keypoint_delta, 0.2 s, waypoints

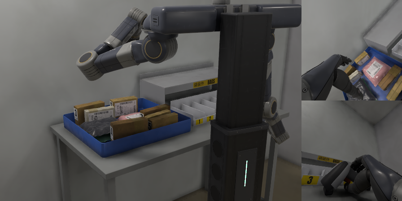R 523 614 1743, -60 21 77, 20 -89 40, 48, tips 15 13 125, 21 76 125, 4 76 125, -12 77 122, -27 79 109. L -85 303 1585, 0 100 0, 36 0 -93, 96, tips 15 12 123, 21 -106 124, 4 -106 125, -13 -107 122, -28 -104 102. Base. Camera 1461, 0 30 95, 100 1 0

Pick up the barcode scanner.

R500500500501496502499504498t500499500i500494500m500494500r500494500l500495500 L500500500 B500500500
